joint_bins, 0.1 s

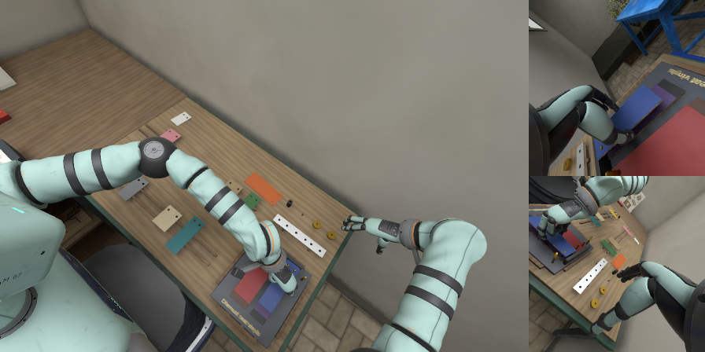R joints 75 69 -47 56 160 -121 -41, 554 -383 1025, 0 0 -100, 0 100 0, 81, tips 13 -10 103, 18 89 104, 3 90 105. L joints 105 -2 -87 70 104 -44 14, 357 -289 907, 1 -1 -100, 0 100 -1, 25, tips 13 -13 104, 13 -64 105, 5 -38 53. Torso joints 225. Base. Camera 220 -240 1599, 47 24 -85, 61 -79 11

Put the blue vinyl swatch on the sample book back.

128 128 128 128 128 128 128 255 128 128 128 128 128 128 128 128 128 128 128 128 128 128 128 128 31 128 128 128 128 128 128 128 128 128 128 128 128 128
